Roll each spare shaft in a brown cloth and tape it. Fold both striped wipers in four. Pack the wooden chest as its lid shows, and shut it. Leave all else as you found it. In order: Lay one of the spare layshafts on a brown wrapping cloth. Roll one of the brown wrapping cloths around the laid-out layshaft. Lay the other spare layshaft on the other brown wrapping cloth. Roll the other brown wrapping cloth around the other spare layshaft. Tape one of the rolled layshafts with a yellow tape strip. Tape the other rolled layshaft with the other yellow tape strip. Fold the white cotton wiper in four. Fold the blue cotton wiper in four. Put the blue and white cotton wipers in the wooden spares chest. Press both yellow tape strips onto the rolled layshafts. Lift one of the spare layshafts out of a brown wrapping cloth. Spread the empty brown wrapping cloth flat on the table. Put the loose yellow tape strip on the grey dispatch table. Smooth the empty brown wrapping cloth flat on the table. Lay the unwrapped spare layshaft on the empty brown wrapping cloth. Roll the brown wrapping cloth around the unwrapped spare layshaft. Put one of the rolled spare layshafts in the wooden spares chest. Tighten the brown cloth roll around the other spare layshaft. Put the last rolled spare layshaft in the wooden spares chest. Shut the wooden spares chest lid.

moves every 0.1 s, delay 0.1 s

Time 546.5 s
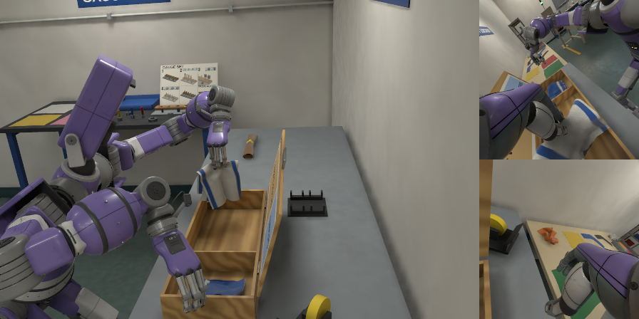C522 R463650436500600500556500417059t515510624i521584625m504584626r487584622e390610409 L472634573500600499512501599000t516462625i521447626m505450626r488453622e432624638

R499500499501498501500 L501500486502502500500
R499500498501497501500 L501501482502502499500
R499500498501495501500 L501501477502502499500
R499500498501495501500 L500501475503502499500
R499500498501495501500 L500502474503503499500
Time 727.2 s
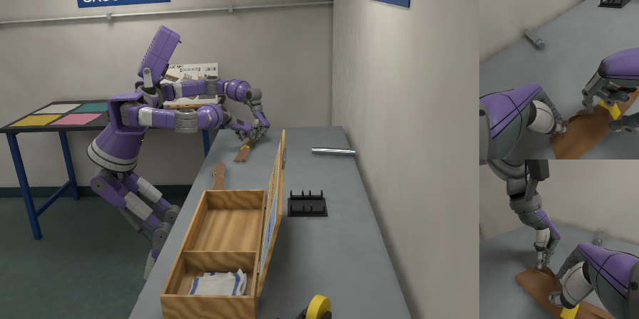C522 R497680769512591540599488497016t515525624i515568625m506543575r490540566e436629682 L510685783460591494418467546000t515460626i516447626m506455563r489457556e454627849

R500502501499508490500
R500503501499508489500
R501503501498508489500
R501503501498507490500e505508509
R500504505499506492500e511480515
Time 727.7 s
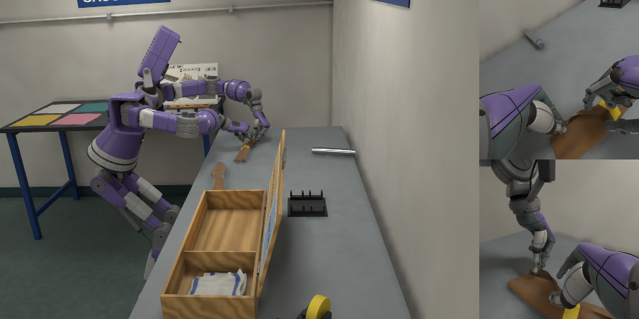C522 R498680769532588536595472485016t515525624i515568625m506543575r490540566e437634684 L510685783460591494418467546000t515460626i516447626m506455563r489457556e454627849

R499504506500505493500e518438531
R501504502499505493500e519412555
R503504495498507493500e512422563
R505504493498507492500e507451558
R504508496498507493500e506480546
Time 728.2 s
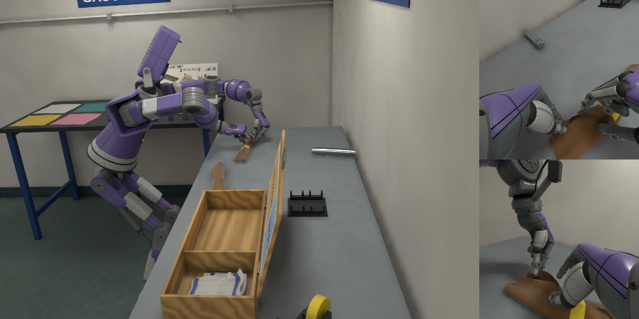C522 R499682771547582531588458477016t515525624i515568625m506543575r490540566e443607703 L510684783460591493418467546000t515460626i516447626m506455563r489457556e454627849

R505507498499505494500e505496530 L500500499
R506506499499504496500e504503517
R507504498e502503508
R507502498e501501505
R508501497e500499503
